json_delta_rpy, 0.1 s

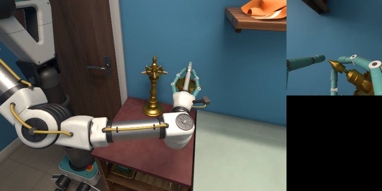R 630 148 350, 1 95 32, -2 32 -95, 29, tips 0 -29 199, 15 8 200, -15 8 200. Camera 619 -445 638, -24 76 -60, 95 30 -1

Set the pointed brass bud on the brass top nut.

{"arm": {"position": {"x": 0.2, "y": -0.2, "z": -1.6}, "grip": 0.08}}
